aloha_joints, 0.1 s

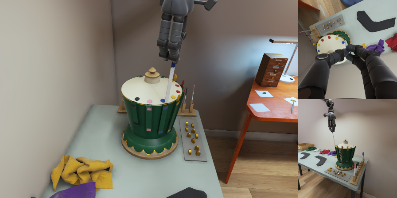R joints 133 7 -109 105 -68 34 86, 646 132 438, 7 -3 -100, -20 98 -4, 0, tips 0 -7 175, 15 8 177, -15 5 177. Torso joints 718. Base. Camera 371 604 619, 51 -69 -52, -79 -61 3
[2.320, 0.119, -1.906, 1.835, -1.185, 0.588, 1.508, 0.00, 0.000, -0.007, 0.175, 0.015, 0.008, 0.177, -0.015, 0.005, 0.177, 0.718, 0.000, 0.000, 0.000]

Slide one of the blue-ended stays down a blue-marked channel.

[2.305, 0.118, -1.910, 1.841, -1.182, 0.567, 1.523, 0.00, 0.000, 0.000, 0.173, 0.015, 0.001, 0.175, -0.015, 0.000, 0.175, 0.718, 0.000, 0.000, 0.000]
